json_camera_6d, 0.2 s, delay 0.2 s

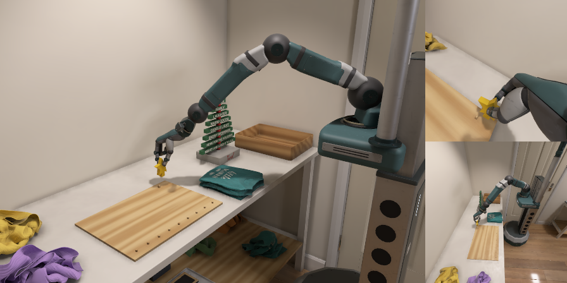R -194 79 1337, -18 98 3, -85 -16 50, 1, tips 15 36 124, 16 59 125, 6 45 63. Base. Camera 1371, 0 -94 -33
{"arm": {"position": [-0.194, 0.079, 1.337], "rotation": [-0.495, -0.065, -0.866, -0.851, -0.165, 0.499], "gripper": 0.001, "thumb": [0.015, 0.036, 0.124], "index": [0.016, 0.059, 0.125], "middle": [0.006, 0.045, 0.063]}, "base": [0.000, 0.000, 0.000]}

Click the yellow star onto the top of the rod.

{"arm": {"position": [-0.159, -0.008, 1.376], "rotation": [-0.542, 0.003, -0.840, -0.833, -0.133, 0.537], "gripper": 0.000, "thumb": [0.016, 0.047, 0.120], "index": [0.018, 0.049, 0.121], "middle": [0.006, 0.044, 0.063]}, "base": [0.000, 0.000, 0.000]}
